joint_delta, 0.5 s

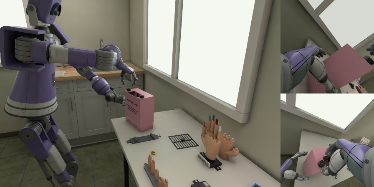R joints 91 1 -89 90 45 -104 108, 466 86 269, 0 0 -100, 91 -42 0, 48, tips 14 15 124, 24 78 125, 6 78 125, -10 40 65. L joints 44 42 -79 68 49 37 95, 496 124 111, 24 -97 -8, -97 -24 1, 96, tips 15 19 119, 21 -113 120, 4 -113 121, -12 -114 117. Torso joints 524. Base. Camera 348 -1075 607, 16 93 -33, 99 -16 0

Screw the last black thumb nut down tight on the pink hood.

R567611539662560585306501t501500500i500499500m500499500r500500500 L380664633765633421330500t500501500i500500500m500500500r500500500 B500500500
